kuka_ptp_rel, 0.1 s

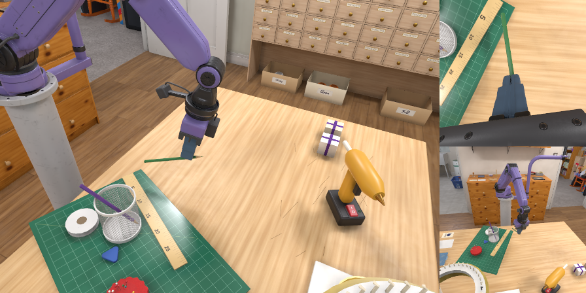R joints 27 -42 45 94 0 55 0, 476 36 111, -23 -6 -97, -25 97 0, 1. Camera 760 -424 577, -31 71 -64, 90 43 4

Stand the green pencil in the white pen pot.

PTP_REL {A1 1.59, A2 -1.34, A3 -3.65, A4 3.20, A5 -0.46, A6 -2.74, A7 -2.52}
GRIP(0.0)
